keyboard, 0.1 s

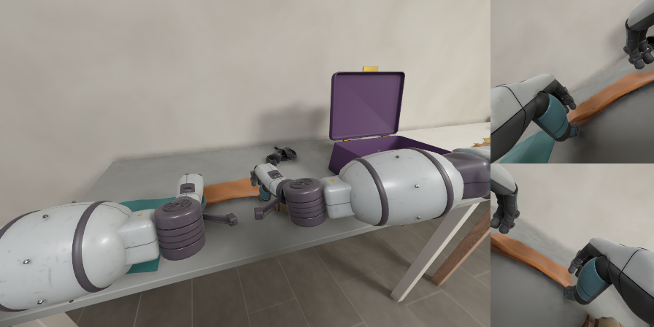R 47 370 507, -16 83 54, -23 -56 79, 33, tips 21 31 153, 30 84 154, 6 85 154. L -157 370 448, -16 83 54, 22 56 -80, 34, tips 21 -31 153, 30 -85 155, 6 -86 155. Base. Head -16 28. Camera 1209, 0 47 88, 100 0 0

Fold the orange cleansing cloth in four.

R> d2 r6 s6 k2 l1 z9 thumb 0 -4 0 index 0 4 0 middle 0 3 0 L> d2 r5 s7 k2 l1 z10 thumb 0 3 0 index 0 -4 0 middle 0 -3 0
